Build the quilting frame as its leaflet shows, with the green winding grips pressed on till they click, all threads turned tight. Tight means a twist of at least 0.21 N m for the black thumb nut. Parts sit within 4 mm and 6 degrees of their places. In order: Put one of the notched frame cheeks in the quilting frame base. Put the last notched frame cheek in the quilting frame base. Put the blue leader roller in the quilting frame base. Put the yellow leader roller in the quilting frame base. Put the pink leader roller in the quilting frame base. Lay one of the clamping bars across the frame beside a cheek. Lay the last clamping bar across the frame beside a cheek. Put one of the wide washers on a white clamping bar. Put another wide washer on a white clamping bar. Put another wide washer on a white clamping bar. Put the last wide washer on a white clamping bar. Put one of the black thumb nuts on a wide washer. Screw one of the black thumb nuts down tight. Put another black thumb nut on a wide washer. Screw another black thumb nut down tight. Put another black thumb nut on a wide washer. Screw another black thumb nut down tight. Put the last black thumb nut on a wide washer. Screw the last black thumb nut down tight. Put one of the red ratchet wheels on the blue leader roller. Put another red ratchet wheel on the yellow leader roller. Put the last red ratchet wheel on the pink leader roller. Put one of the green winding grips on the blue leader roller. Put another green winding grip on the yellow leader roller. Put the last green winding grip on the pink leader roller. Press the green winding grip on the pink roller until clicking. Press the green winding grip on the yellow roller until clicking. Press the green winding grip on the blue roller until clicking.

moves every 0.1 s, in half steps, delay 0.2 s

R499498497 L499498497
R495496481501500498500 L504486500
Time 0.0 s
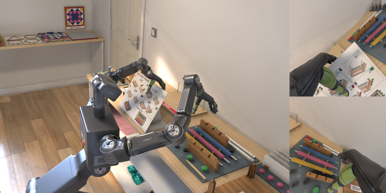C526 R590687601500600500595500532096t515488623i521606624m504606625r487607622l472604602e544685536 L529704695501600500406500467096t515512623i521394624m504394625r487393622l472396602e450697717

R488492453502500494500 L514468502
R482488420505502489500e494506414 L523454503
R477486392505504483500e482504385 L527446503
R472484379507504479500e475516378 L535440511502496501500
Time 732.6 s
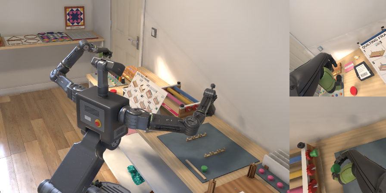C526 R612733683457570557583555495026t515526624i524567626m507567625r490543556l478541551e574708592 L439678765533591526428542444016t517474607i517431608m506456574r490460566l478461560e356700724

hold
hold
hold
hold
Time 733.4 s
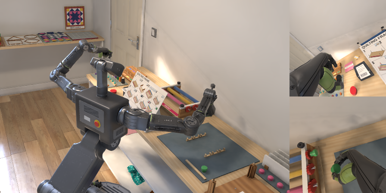C526 R612733683457568559582556496026t515526624i524567626m507567625r490543556l478541551e574708593 L439678765533591526428542444016t517474607i517431608m506456574r490460566l478461560e357700725

R504518521536510531500
R507522519541514538500
R505522523544514539500
R502520525542512537500
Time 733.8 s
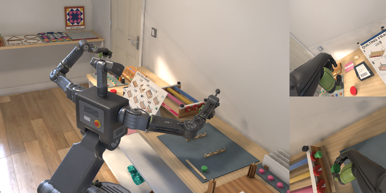C526 R613736689449541576567574506026t515526624i524567626m507567625r490543556l478541551e573715592 L439678765533591526428542444016t517474607i517431608m506456574r490460566l478461560e357700725

R499518524538512533500
R494512525528510525500
R491508523518506517500
R491502513510504508500
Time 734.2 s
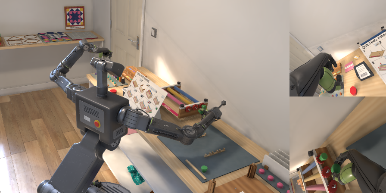C526 R613739695450506587549584523026t515526624i524567626m507567625r490543556l478541551e571724592 L439678765533591526428542444016t517474607i517431608m506456574r490460566l478461560e357700725

R497498502504502502500
hold
R499498498
hold
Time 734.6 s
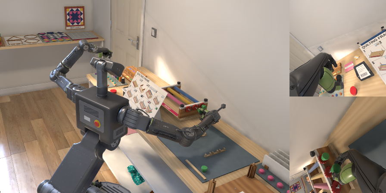C526 R612739697452500588546585526026t515526624i524567626m507567625r490543556l478541551e571726592 L439678765533591526428542444016t517474607i517431608m506456574r490460566l478461560e357700725

hold
R497498499
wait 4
R499498498
hold
hold
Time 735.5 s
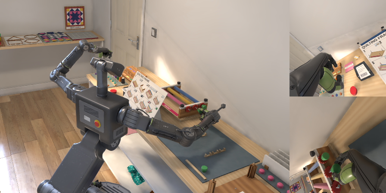C526 R612740697452500588547585526026t515526624i524567626m507567625r490543556l478541551e571726592 L439678765533591526428542444016t517474607i517431608m506456574r490460566l478461560e357700725

hold
R497498499
R495498503
R493498507
R492498510501500502500
R494498509
R495496508
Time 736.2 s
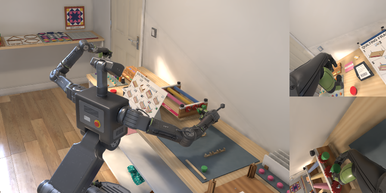C526 R611740698452500588546585526026t515526624i524567626m507567625r490543556l478541551e571726593 L439678765533591526428542444016t517474607i517431608m506456574r490460566l478461560e357700725

R494496506502500499500
R494498506
R494498506
R496498505
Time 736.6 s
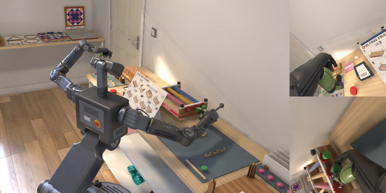C526 R610740700452499588546585526026t515526624i524567626m507567625r490543556l478541551e570726594 L439678765533591526428542444016t517474607i517431608m506456574r490460566l478461560e357700725

R496498505
R494496506
R494496506
R494496506
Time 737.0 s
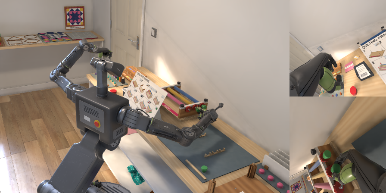C526 R609740702452499588546585526026t515526624i524567626m507567625r490543556l478541551e570727595 L439678765533591526428542444016t517474607i517431608m506456574r490460566l478461560e357700725

R494496506
R493496507
R493498507
R494498506e502494503
